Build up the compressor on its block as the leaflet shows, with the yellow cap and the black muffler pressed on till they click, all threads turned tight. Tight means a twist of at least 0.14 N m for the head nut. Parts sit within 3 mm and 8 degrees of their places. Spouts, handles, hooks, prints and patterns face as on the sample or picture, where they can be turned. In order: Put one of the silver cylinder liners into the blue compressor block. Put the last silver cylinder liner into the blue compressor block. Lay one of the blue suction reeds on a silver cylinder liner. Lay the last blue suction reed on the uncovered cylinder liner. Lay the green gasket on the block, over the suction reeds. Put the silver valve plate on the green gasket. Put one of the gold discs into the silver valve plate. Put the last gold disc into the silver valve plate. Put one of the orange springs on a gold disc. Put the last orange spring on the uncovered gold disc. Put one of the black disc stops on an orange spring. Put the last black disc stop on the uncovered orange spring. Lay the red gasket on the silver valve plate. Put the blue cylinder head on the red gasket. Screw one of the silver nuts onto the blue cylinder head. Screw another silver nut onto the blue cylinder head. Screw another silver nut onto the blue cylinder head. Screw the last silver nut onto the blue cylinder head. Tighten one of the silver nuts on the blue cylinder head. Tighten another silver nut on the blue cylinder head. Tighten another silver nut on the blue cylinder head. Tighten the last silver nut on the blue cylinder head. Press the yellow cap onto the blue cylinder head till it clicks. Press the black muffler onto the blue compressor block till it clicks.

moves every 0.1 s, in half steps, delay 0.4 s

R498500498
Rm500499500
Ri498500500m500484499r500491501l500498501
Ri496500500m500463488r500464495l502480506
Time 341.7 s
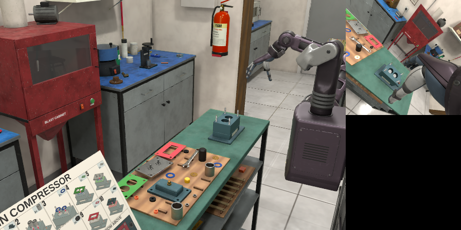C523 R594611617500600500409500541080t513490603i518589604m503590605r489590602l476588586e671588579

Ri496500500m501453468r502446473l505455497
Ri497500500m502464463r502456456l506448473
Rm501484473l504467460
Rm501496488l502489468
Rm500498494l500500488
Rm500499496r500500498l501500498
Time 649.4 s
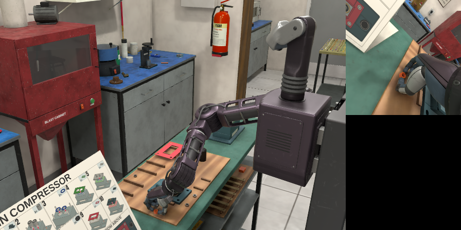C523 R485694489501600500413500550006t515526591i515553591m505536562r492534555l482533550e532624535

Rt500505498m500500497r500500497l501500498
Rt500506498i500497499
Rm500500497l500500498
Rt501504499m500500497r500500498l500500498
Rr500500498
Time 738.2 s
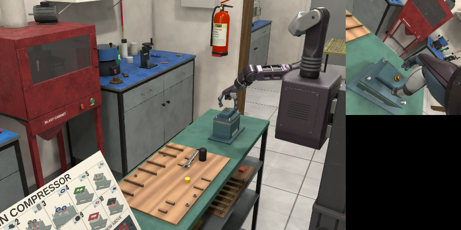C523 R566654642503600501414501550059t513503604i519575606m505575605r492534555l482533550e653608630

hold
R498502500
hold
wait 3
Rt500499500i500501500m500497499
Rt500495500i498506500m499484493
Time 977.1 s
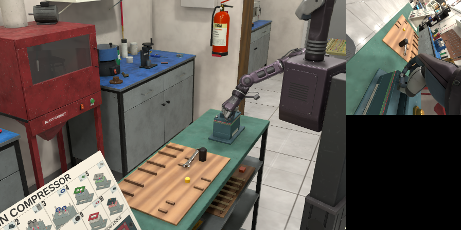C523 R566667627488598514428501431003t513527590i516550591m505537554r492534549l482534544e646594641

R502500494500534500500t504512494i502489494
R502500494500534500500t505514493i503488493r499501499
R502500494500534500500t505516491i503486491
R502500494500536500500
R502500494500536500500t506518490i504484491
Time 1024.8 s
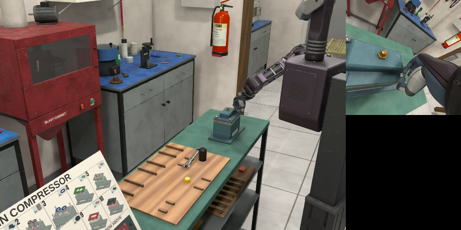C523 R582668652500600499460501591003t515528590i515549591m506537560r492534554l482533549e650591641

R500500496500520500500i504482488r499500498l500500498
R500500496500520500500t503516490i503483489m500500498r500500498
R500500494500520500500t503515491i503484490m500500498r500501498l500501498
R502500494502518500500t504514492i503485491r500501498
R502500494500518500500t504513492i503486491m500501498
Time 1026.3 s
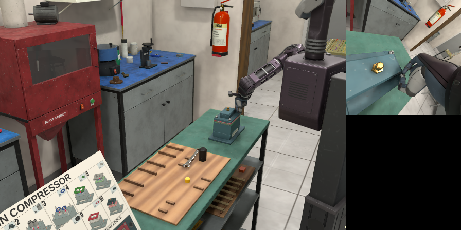C523 R582667652500600499499501600003t512528590i516549592m506538552r492536547l482535543e640591641

R502502496500506500500
R502502496500506500500t506513493e494494500
R502502496500508500500
R502500496500508500500
R502500496500508500500
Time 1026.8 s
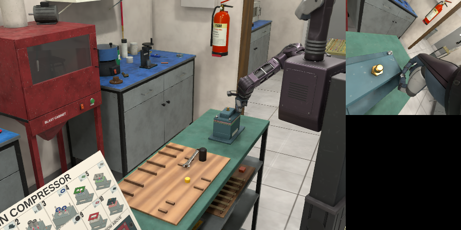C523 R582667652500600499504501600003t512528590i516550592m506538552r492536547l482535543e639591641

R502500494500506498500
R502502494500506498500t507514493e488496499
R502502494500508500500e486490499
R502502494500508500500e490488501
R502502494500508500500e492498499
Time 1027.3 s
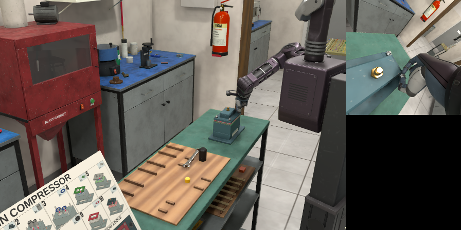C523 R581667652499600499510501600003t512528590i516550592m506538552r492536547l482535543e637590641

R504502494500506500500t507514492i502485490e492498501
R504502494500506500500e494498500
Re498500500
Rt507515492
Rt506516491i502484489
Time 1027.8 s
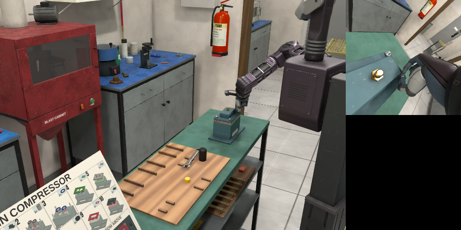C523 R581667652500600499516501599003t512528590i516550592m506538552r492536547l482535543e634588641

Ri503483489
R500498496500500500500
hold
R502498496
hold
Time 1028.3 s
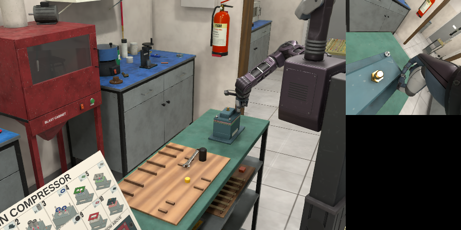C523 R581667651499600499517501598004t514528590i516550592m506538552r492536547l482535543e634588641

Rt505515492i503485490
Rt502507497i501493496
Rt500499500i500501500
Rt499497500i499503500
Rt499495501i499505500
Rt500496500
Rt500498500i499503500m500500501r500500501l500500501
Rt501500499i500501499m500499505r500499504l501498502
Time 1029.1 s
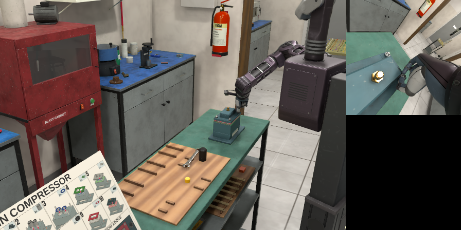C523 R581667652499600499517501598004t514527591i515550593m506538552r492536547l482535543e634588641

Rr500499503l500499504
Rm500500505r500499506l500499503
Rm500500505r500499504
Rr500499504l500500501
Rm499499503r500500502l500500501
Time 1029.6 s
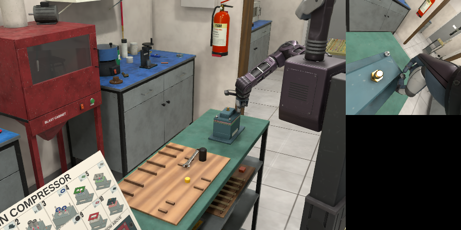C523 R581667651499600499518501598010t514523591i514555592m506537555r492535550l482534544e634588641

Rl500500501
R500500498500494500500l500500501
R502500498500472500500m500500501l500500501e516488501
R502502498500450500500l501500502
R502500498500440500500
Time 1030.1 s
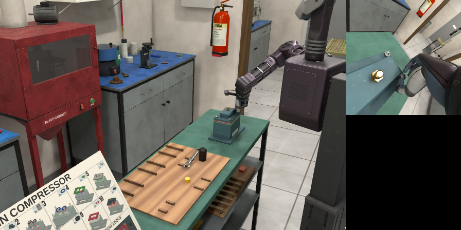C523 R581667651499600499517501598009t515524590i514555592m505536562r492534555l482533548e634588641

R502500496500438500500
R500498496500438500500e566516502
R500498498500438500500
R500500500500438500500
R498498500502438500500
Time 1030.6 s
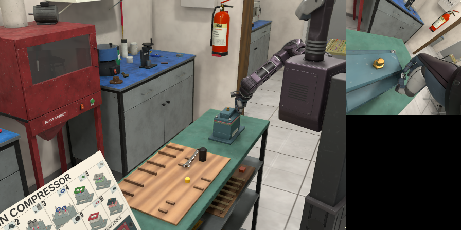C523 R582668651500600499479501598009t515524590i514555592m505536562r492534555l482533550e642585641

R498498498502438500500
R498498498500438502500
R500500498498438500500
R500500498500446500500
R498498498500466500500
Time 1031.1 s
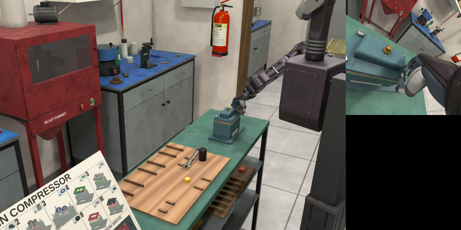C523 R581668651501600500431501573009t515524590i514555592m505536562r492534555l482533550e654586640

R498498498
R498498498500498500500
hold
hold
Rt500505500i501495500
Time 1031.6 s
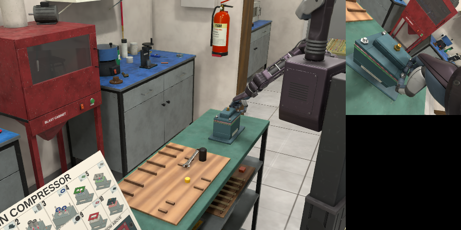C523 R581668652501600500410501543009t515524590i514555592m505536562r492534555l482533550e655583640

hold
Ri501495500
Rt500500501i500495500
Rt500502498i500495497m500500499r500500499
Rt501509495i502490494m500500497r500500497l500500498
R500500498500502500500t502513492i503488491
R502500496500510500500m500500497
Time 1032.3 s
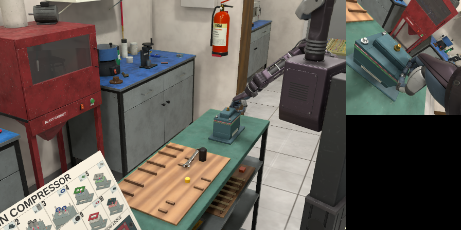C523 R581668652501600500410501543003t515527590i515551592m505536562r492534555l482533550e655583640

R502500496500516500500t502515492i503485491m500500497r500500498l500500498
R502500498500520500500t503517491i504483489r500500498e514522499
R502500498500520500500t503519490i504481488m500500497r500500498l500500498
R502500498500520500500t504519489i505481487r500500498l500501498e510524499
R502500498500520500500m500500497r500500498
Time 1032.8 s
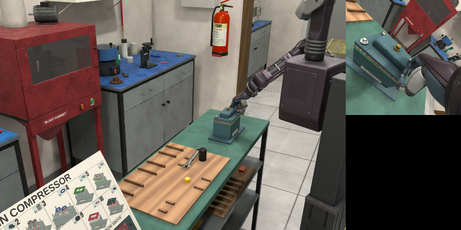C523 R581668652501600500412501547003t514528590i515550591m505536559r492534553l482533548e656584640

R502500498500522500500t504518489i504481487r500500498l500501498
R502500500502520500500t505517490i504482488r500501498
R502500500502516500500m500501499l500501498
R502500500500510500500t506516491i504483489m500501499
R502500500500508500500i503483489r499501499
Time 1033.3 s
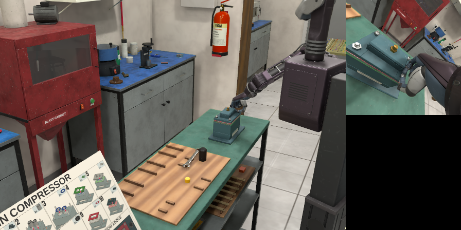C523 R581667651500600499420501561002t512528590i515550592m505536555r492534550l482534545e658588640

R502500500500508500500t506515491i503484489m500501499
R504500500500508500500
R502500500500508500500i503484490r500501499
R502500500500508500500e506508500
R502500500500508500500
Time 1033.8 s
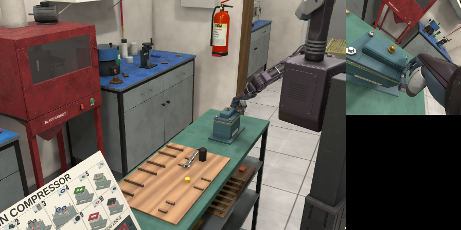C523 R581667651500600500427500568003t511528590i515550592m505537553r492535547l482535543e657590640

R504500500500508498500
R504500500500508498500
R504500500500508500500
R504500500500508500500
R504500500500514500500t508516492
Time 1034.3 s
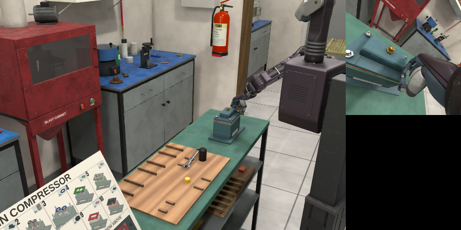C523 R581667651500600499431500573004t511528590i515550592m505538553r492536547l482535543e657591640

R504500500500518500500
R506500500500522500500
R506502500502520498500
hold
R508500499500504500500t500513492i503486490
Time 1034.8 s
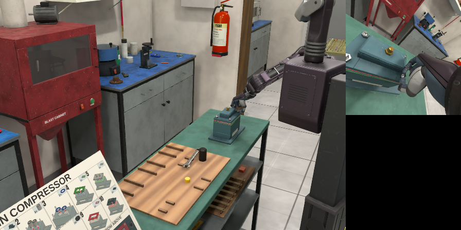C523 R581667651500600499436501577004t511528590i515550592m505538553r492536547l482535543e656591640

Rt500512493i503486491
hold
R502498498500500500500
Rt499511493
hold
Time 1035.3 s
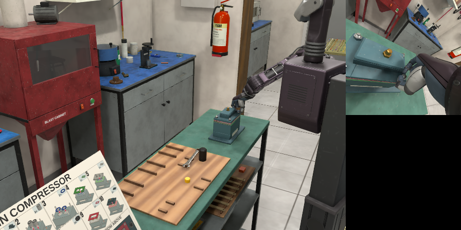C523 R581667651500600499445501584002t518529590i515549592m505538553r492536547l482535543e654592640

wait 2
Rt500506497i501493496
Rt501500500i500501500
Rt500498500i500502500
Rt500493502i500505500
Rt499493501i499505500
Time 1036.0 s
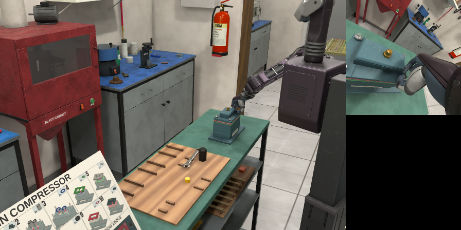C523 R580667651500600499445501584001t517530590i515549592m505538553r492536547l482535543e654592640

Rt499496500
Rm500499502r500500501l500500501
Rt498499500m500499505r500499503l500499503
Rt498499500m500498506r500498506l501497504
Rt498499500m500499506r500499504l500499503
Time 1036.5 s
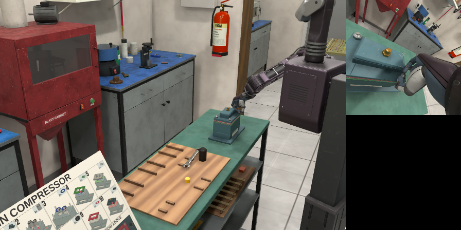C523 R581667651500600499445501584008t518525590i515554592m505538553r492536547l482535543e654592640

Rt498500500m500500505l501498503
Rr500500502
Rl501499502
R500500498500504500500m500500501
R504502500500518498500r500500502l500500501
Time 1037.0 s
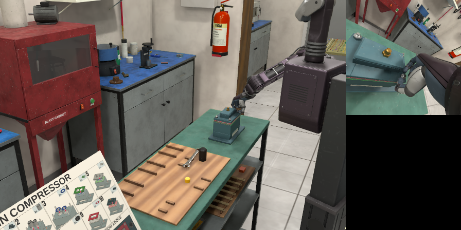C523 R581667651500600499445501584009t516524590i514555592m505536559r492534552l482533546e654592640

R508504501500534498500
R508502501502542498500l500500501
R504500500502542498500
R500500498500528500500l500501501
hold
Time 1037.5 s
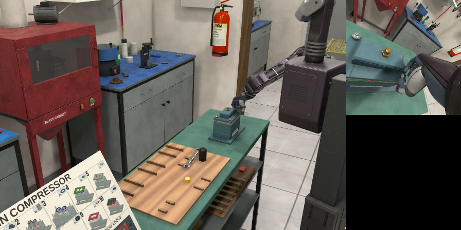C523 R582668651500600499452501588009t514524590i514555592m505536562r492534554l482532549e652593641

hold
hold
Rt500505500i501495500
hold
Ri500495500
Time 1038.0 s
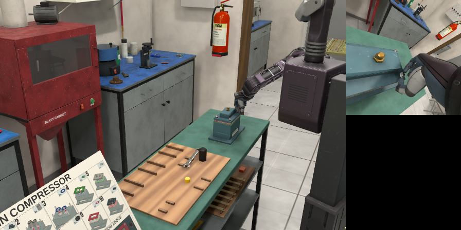C523 R582668652500600499474501597008t514524590i515554592m505536562r492534555l482533550e649595641

Rt500499499i500499499
R500500498t501507496i501492495m500500499r500500499l500500499
Rt502514492i503486491m500500497r500500497l500500498
Rt502516492i503486491l501500498
Rt501510495i502490494m500500497l501500498
R500498498502504500500t501508496i501492496m500500497r500500498l501501498
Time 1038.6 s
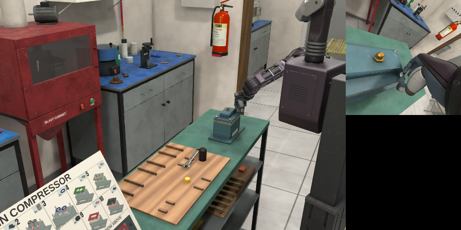C523 R582668652500600499474501596004t514527590i515550592m505536562r492534555l482533550e649595641

R500498498502512500500r500500498
R500498498500516500500m500500497r500500498l500500498e484494501
R500500498500518500500t501510495i502490495r500500498l500500498
R500500496500520500500e478490501
R500500496500520498500t502509496i502492496m500500498r500500498l500500498
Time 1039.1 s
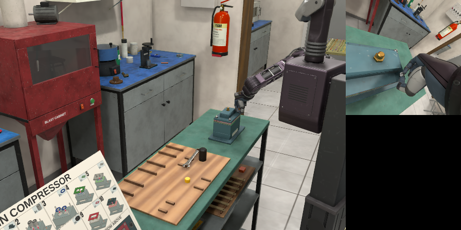C523 R582668652500600499475501597002t514528590i515549591m505536557r492534551l483534547e648595641

R500500496500520498500r500501498e478488501
R500500496500520500500t502510496i501490495m500501498l500501498
R500500496500520500500t502512494i501488493e478492499
R500500498500520500500t503514493i502486492m500501499r499501499
R500500498500518500500t504515492i503485491e476484500
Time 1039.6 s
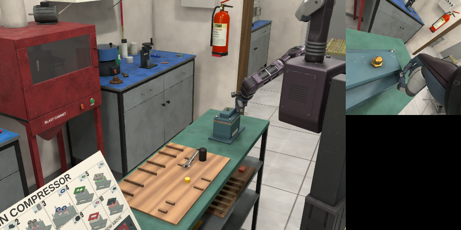C523 R583668652501600499492501600002t514528590i516549591m505536554r492534549l482534544e643593641

R498500498500518500500t504517490i501484489e472482500
R498500498500520500500t504518489i502483488
R500500498500520500500t505518490i503483489
R500500498500520500500
R500500498500520498500t506517490i504484490e464474494
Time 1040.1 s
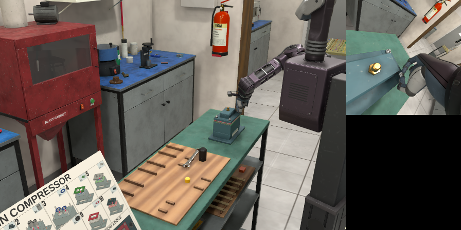C523 R583668652500600499508501600002t513528590i517549592m505538553r491536547l482535543e637590641

R498502498502520498500t505516490i503485490e464474494
R498500498502520500500t505515491i503486491e470480494
R498500498500516500500t505515492i503487492
R496500500500508500500
Rt504514493
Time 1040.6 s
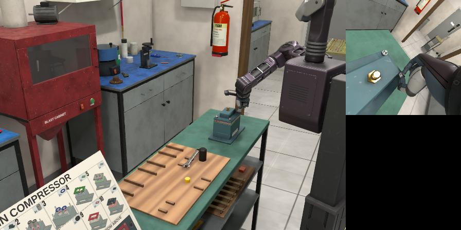C523 R583668651500600499525501597002t513528590i515549591m505538553r491536547l482535543e631586640

Rt504513493i502490493
Rt504512494i502490494
R496500500500500500500
hold
hold
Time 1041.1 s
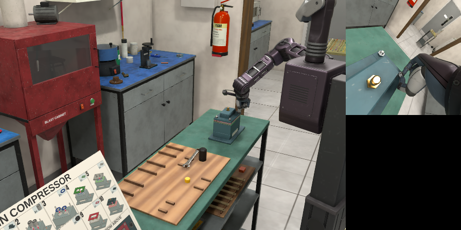C523 R583668651500600499534501594001t513529590i515548591m505538553r491536547l482535543e629585640

hold
Rt504510495i497490493
Rt502504498i498495497
Rt500499500i500501500
Rt501497500i502503500
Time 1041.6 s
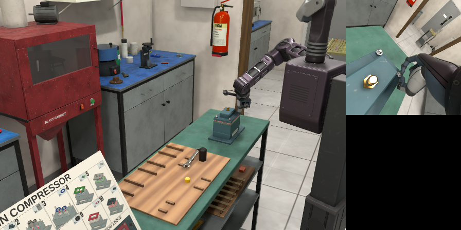C523 R584668651501600499535500594001t514529590i521547591m505538553r491536547l482535543e629585640

Rt501494501i503505500
Ri502504500
Ri500504500m500500502r500500501l500500501
Ri497503501m500500505r500500503l500499503
Ri496502501r500499503
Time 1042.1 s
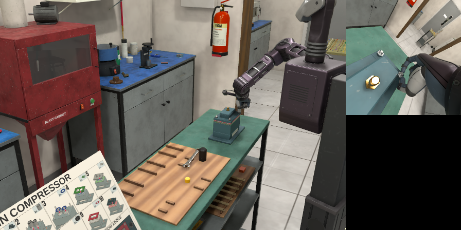C523 R583668651501600499534500594005t513526590i521550591m505538553r491536547l482535543e628585640

Ri497501500m500499504
Rt501500500m500499503r500500502l500500501
Ri498500500m500499503r500500503l500500502
Ri498500500m500500503l500500502
hold
